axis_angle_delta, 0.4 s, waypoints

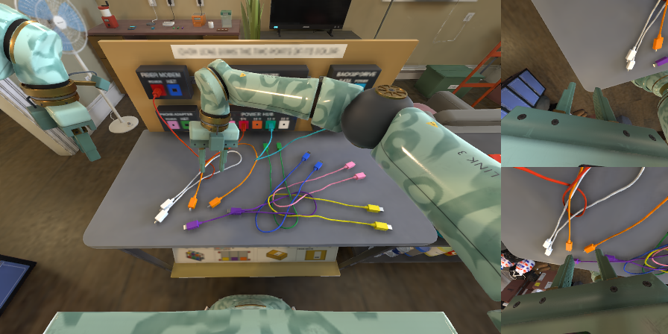R 451 105 109, -27 18 -95, 25 -94 -25, 40. L 439 379 184, -16 13 -98, -61 -80 -1, 34. Base. Head 0 51. Camera 154 0 478, 63 0 -78, 0 -100 0

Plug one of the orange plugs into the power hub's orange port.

right position: -3.3 3.8 -2.1; rotation: -0.27 0.44 -0.86 35.9
left position: 0.0 0.0 0.0
base: 0.0 0.0 0.0
head: 0.1 0.0
